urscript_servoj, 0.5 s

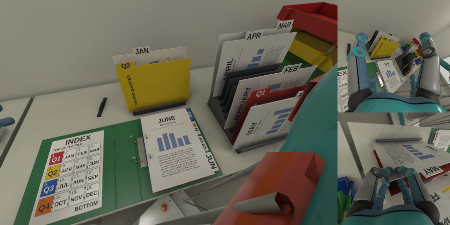R joints -47 49 34 81 92 -82 -71, 43 -634 925, 18 39 -91, 91 29 30, 11, tips 0 -12 123, 11 0 124, 0 12 124, -11 0 124. L joints 23 43 -41 101 -63 30 -72, 450 90 1075, 31 -93 -18, 6 -17 98, 126, tips 0 73 123, 73 0 123, 0 -73 123, -73 0 123. Torso joints 628. Base. Head -40 52. Camera 133 -48 1215, 47 -40 -79, -64 -77 0
servoj([-0.8223, 0.8473, 0.5880, 1.4148, 1.6003, -1.4261, -1.2463]) # right
rq_move(234) # right
set_thumb([0.000, -0.012, 0.123]) # right
set_index([0.011, 0.000, 0.124]) # right
set_middle([0.000, 0.012, 0.124]) # right
set_ring([-0.011, 0.000, 0.124]) # right
servoj([0.3996, 0.7526, -0.7099, 1.7691, -1.1011, 0.5198, -1.2589]) # left
rq_move(0) # left
set_thumb([0.000, 0.073, 0.123]) # left
set_index([0.073, 0.000, 0.123]) # left
set_middle([0.000, -0.073, 0.123]) # left
set_ring([-0.073, 0.000, 0.123]) # left
set_torso([0.628])
set_base([0.000, 0.000, 0.0000])
set_head([-0.6982, 0.9065])

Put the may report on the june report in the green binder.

rq_move(255) # right
set_thumb([0.000, 0.019, 0.100]) # right
set_index([-0.029, 0.000, 0.085]) # right
set_middle([0.000, -0.028, 0.086]) # right
set_ring([0.029, 0.000, 0.084]) # right
